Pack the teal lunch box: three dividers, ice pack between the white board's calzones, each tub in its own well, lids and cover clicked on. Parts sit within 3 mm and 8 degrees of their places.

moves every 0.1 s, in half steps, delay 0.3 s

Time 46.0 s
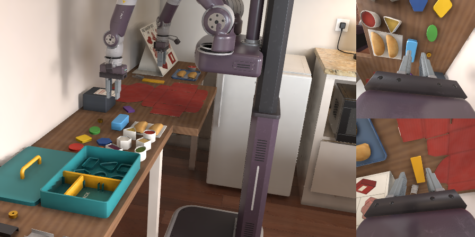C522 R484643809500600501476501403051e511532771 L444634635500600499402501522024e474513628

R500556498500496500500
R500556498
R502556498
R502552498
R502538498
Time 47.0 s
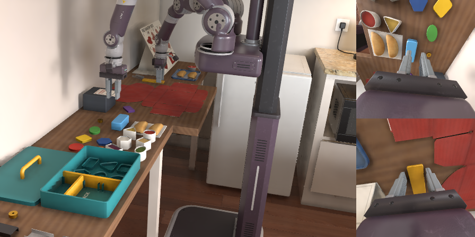C522 R483666809501600500482500402051e510554772 L444634635500600499402501522024e474513628

hold
hold
R500496498500500500460
R500496498500500500460
R502498496500500500460
R502498498502500500490
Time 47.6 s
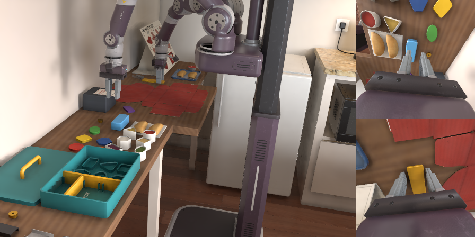C522 R483667809500600500482500402051e510555772 L444634635500600499402501522024e474513628

R502488498502500500490
R502470498500500500490
R500438496
R500402496
R496398467500490500500
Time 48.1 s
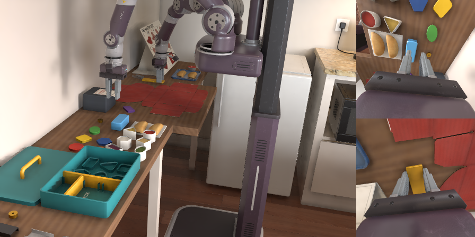C522 R483665809501600501482501402039e510554772 L444634635501600499402501522024e474513628

R487426416498476500500
R479456377498464498500
R477472363498456498500
R477478361498450498500
R477482359498446500500
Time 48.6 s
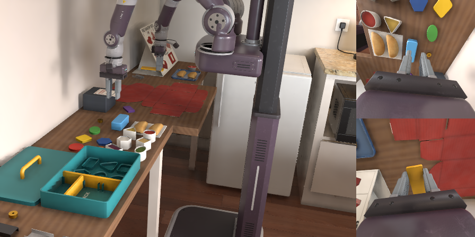C522 R481646798500600501493501400039e508532769 L444634635501600499402501522024e474513628

R477482359498442500500
R477482359498440500500
R477482359496440500500
R477482359496440500500
R477482359498438498500
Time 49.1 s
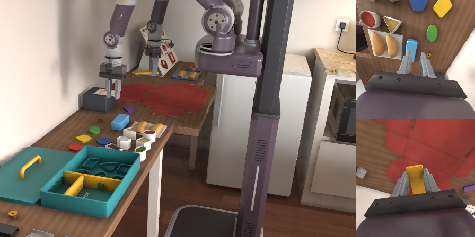C522 R475641763501600502539501408039e497519750 L444634635501600499402501522024e474513628

R477482359498440500500
R477482359498442500500
R477482359498446500500
R479484363498450500500
R478486369496458500500 L502498500
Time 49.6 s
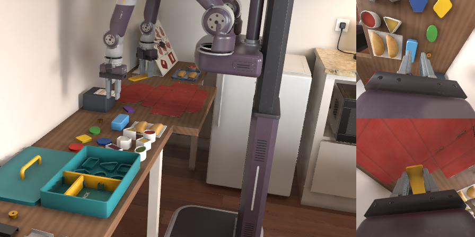C522 R469636727501600502581500441039e490512725 L444634634501600499402501522024e474513628

R484490390496468500500
R487494414498476500500
R492498443498486500500
R496502467498494500500
R500502486
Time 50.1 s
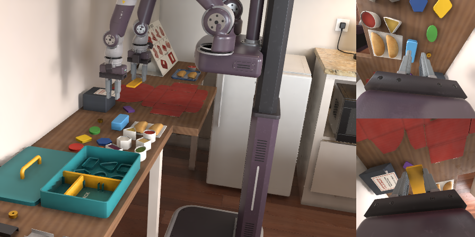C522 R463633695501600501597500475039e489510700 L444634634501600500402501522024e474513628

R501502494
hold
hold
hold
hold
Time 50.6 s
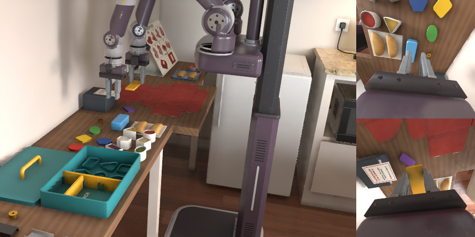C522 R462634689501600501598499479039e489512694 L444634634501600500402501522024e474513628

hold
hold
R502498502
R502500504
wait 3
B500502500
B500508500
B500516500
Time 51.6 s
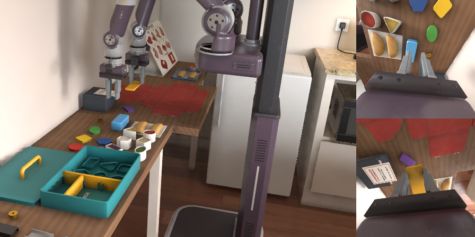C522 R462634690501600501598499479039e489512694 L444634634501600500402501522024e474513628

B500525500
B499534500
B499543500
B499550501
B499556501
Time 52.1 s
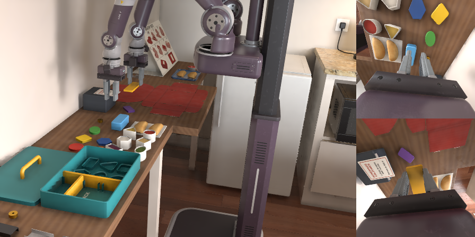C522 R460634683501600500598499479039e488512689 L443634627500600499402501522024e473513622

R502498498 B499561500
B499566500
B499569501
B499572501
B499573500
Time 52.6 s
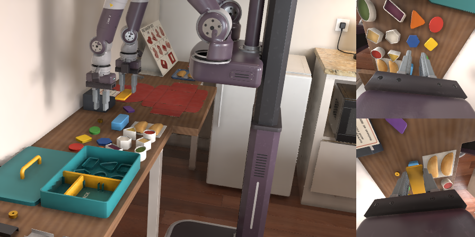C522 R455634654501600501598499479039e483512662 L438634599500600499402501522024e468513596

B499573500
B499572501
B499570501
B499567500
B499561500
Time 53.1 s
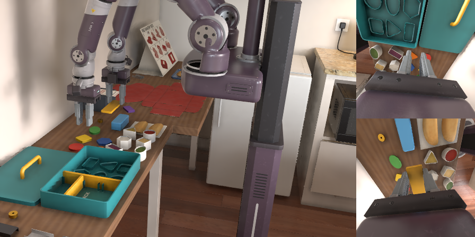C522 R448634616501600501598499479039e475512625 L430634561501600500402501522024e461513559

B499556501
B499550501
B500543500
B500535500
B500527500
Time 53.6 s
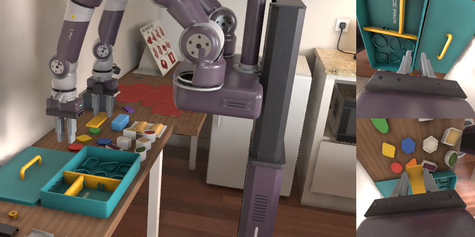C522 R442634584501600501598499480039e469512592 L424634529501600500402501521024e455513526

B500518500
B500509500
hold
hold
hold
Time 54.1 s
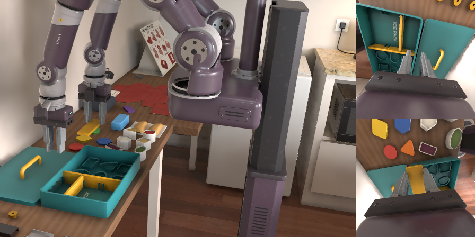C522 R439634569501600501598499480039e466512575 L421634514501600500402501521024e451513509

hold
hold
hold
hold
hold
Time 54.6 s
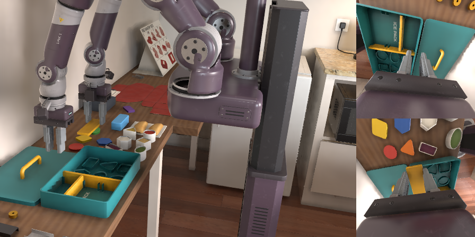C522 R439634569501600501598499480039e466512575 L421634514501600500402501521024e451513508

hold
hold
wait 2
R500498500499500512500 L506490515500498498500
R496498498496500522500 L509484531502494498500
R497498494491500525500 L510480537502492498500
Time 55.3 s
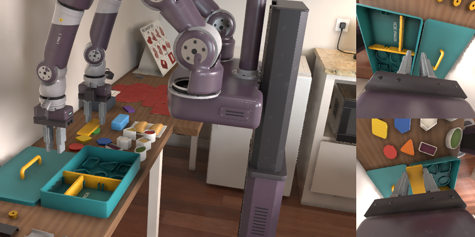C522 R439634569501600501598499480039e466512575 L421634514501600500402501521024e451513508

R496496502495500526500 L510480537502490496500
R495496506497498528500 L510480535501490494500
R496496502497498528500 L510482535501490494500
R496498498495500526500 L510482535500492496500
R494496497494496534500 L513476548501488494500
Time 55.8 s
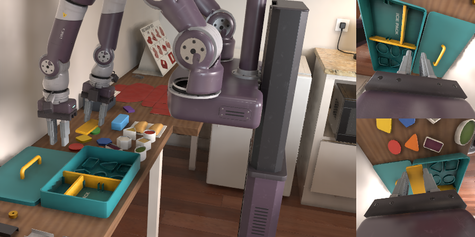C522 R438634569484599497597515479039e467510575 L423630521503600501401502516024e453511512

R488494497496486558500 L522462577501476488500
R484490498499480578500e481568494 L527450602500468484500
R486484498505476587500e469604491 L528450608498468484500
R488482499509478585500 L525460597496474485500
R492484499511482582500 L520474575495482489500
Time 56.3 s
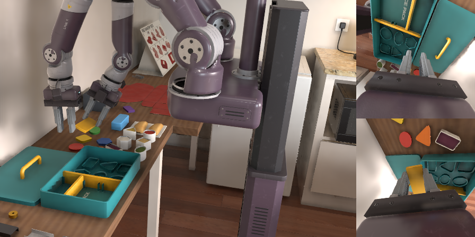C522 R435633569454588492588545483039e468513575 L426624534509600501400509503024e456508519

R496484500510486572500 L514486552499490494500
R500486498510490557500 L509498529
R502490498506496541500 L507504513500498498500
R502494498503498525500 L504504504
R502496498501500512500
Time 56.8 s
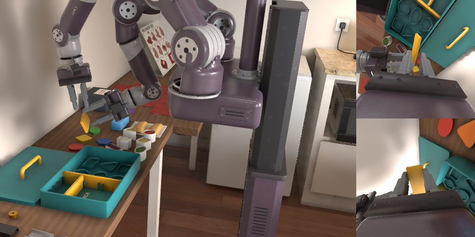C522 R432629569409538483539592500039e463542573 L431616556518598500403518483024e460507530

R502498500501500506500
hold
R502500500500500502500
hold
hold
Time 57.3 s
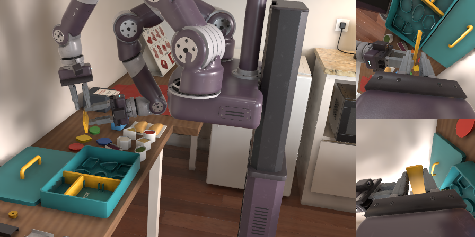C522 R432628568403519482518598504039e463553573 L432617557519598500403519482024e460509531

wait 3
R502498498
hold
hold
L504512500
L508526501500502502500
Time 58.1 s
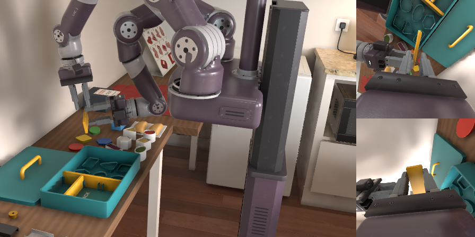C522 R432628568403518482518598504039e463553573 L432617557519598500403519482024e460509531

R500498498 L510534501
L510536499502502502500
L506528499
L504518500
L504508500
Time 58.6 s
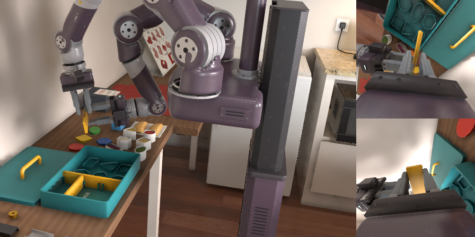C522 R432628568403518482518598504039e463553573 L433622558518598500403518483024e459511532

L504504500
hold
hold
R502498500
hold
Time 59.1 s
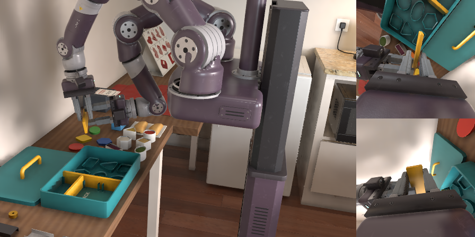C522 R432628568403518482518598504039e463553573 L434626558518598501403518483024e459514533

hold
hold
L502498498500500500476
hold
hold
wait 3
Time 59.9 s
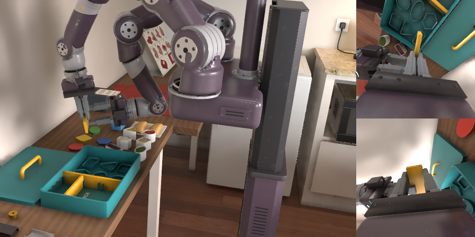C522 R432628568403518482518598504039e463553573 L434626558518598501403517483007e459514533

R500498500500500500518
hold
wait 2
R510500503502500498500
R525500515503502494500e509494511 Le498502498
R525502547508510483500e504472533 Le500504500
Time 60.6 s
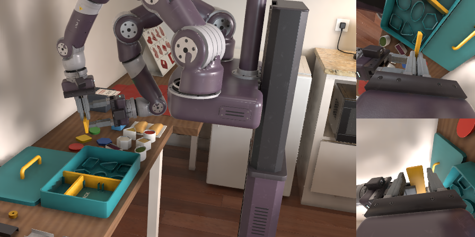C522 R432628568403518482518598504057e463553573 L434626558518598501403518483007e459514533

R508506591516522468500 L502498500
R502510629519532456500 L503500492500502502500
R516510647517536452500 L509506477502504502500
R528510652514536447500 L516510449502508504500
R530512652510534445500 L525516418503512506500
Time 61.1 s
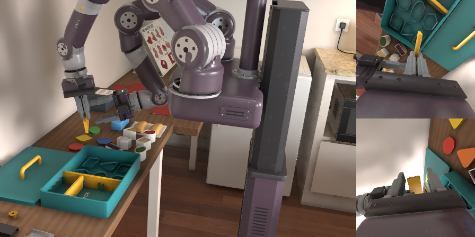C522 R435629582406535494534594509057e464547581 L434626557518598501403518483007e459514533

R532514650506532446500 L532522395505518509500
R538516647500530446500 L535526381505524513500
R543520642492528443500 L536530375500526514500
R546526634483526438500 L536530373498528514500
R537526601478520441500 L532524393497524510500
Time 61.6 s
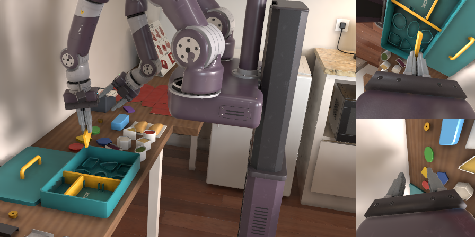C522 R441633620434572523574568501057e467525609 L439631539513599503401513495007e459511525

R521520549479510457500 L522518430497514508500
R509516513483504470500 L515514455498508504500
R502516502485502474500 L512512465498506504500
R496516498483500476500 L510510465498506504500
R502516500485500476500 L510512465498506502500
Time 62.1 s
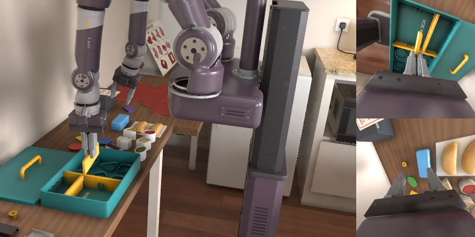C522 R449640644476596516594527481057e475516627 L446637514504600502401503514007e458511509

R506520503488500479500 L512514465500506502500
R506536501490502483500 L514524465500506504500
R504544496491500487500 L514528467
R504534498 L508524479500502502500
R502518500 L505516490
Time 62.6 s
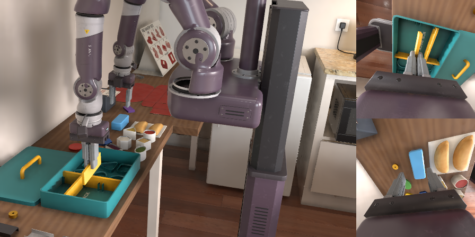C522 R449645645496600503598504478057e472521629 L448641505502600500402502519007e458514504

hold
R502500498 L502502498
hold
R500500498
hold
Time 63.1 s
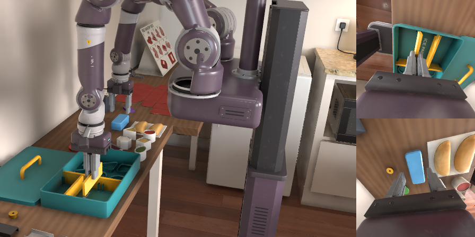C522 R450652645501600500598499478057e470529631 L449646502501600500402501521007e459519500

hold
hold
R504504498 L500500502500502500500
R504512498e502506502 L500504502e479502508
R504522498 L502508502e479508504
R502530498500498500500 L502512500500500500500e486512502
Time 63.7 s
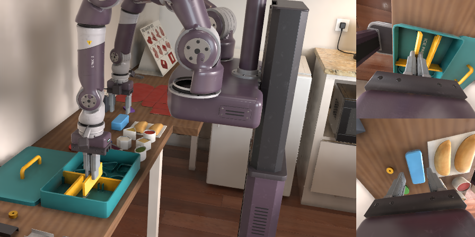C522 R449652644501600500598499478057e470529631 L449646502501600500402501521007e459519500

R502526498 L502516500e490516503
R502516498 L502518498
R502508500 L502520498
R502504500 L502520498
L502522500
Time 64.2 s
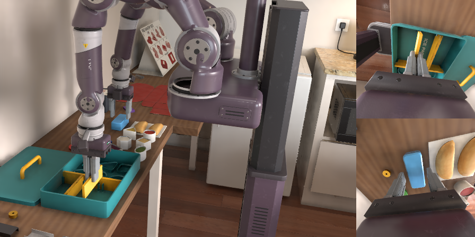C522 R450659644501600500598499479057e469535631 L449649502501600500402501522007e455521501

L502522500
L500520498
L502520498
L502516498
L502514500
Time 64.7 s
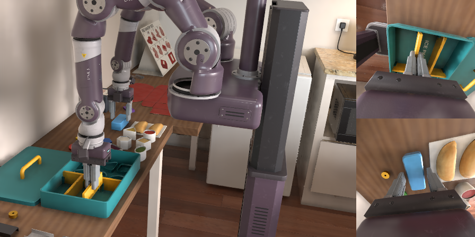C522 R450660644501600500598499479057e469536631 L449655502501600500402501522007e455527501

L500510500
L500506498
hold
hold
hold
